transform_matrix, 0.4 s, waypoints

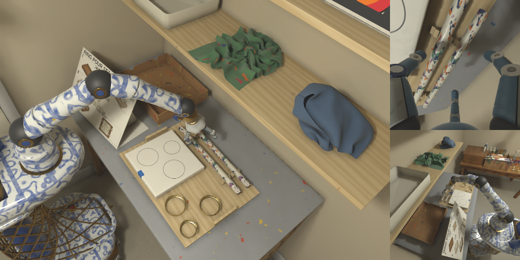R 677 -262 103, 40 -1 -92, 91 -3 40, 120, tips 0 -68 146, 59 34 146, -59 34 146. Base. Camera 54 -862 1185, 44 45 -78, 78 -62 8
matrix: 0.029 0.915 0.403 0.677 1.000 -0.026 -0.014 -0.262 -0.002 0.403 -0.915 0.103; gripper: 0.120; thumb: 0.000 -0.068 0.146; index: 0.059 0.034 0.146; middle: -0.059 0.034 0.146
base: 0.000 0.000 0.000

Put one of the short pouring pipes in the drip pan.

matrix: 0.030 0.911 0.412 0.686 1.000 -0.026 -0.017 -0.262 -0.005 0.412 -0.911 0.069; thumb: 0.000 -0.068 0.147; index: 0.059 0.034 0.147; middle: -0.058 0.034 0.147
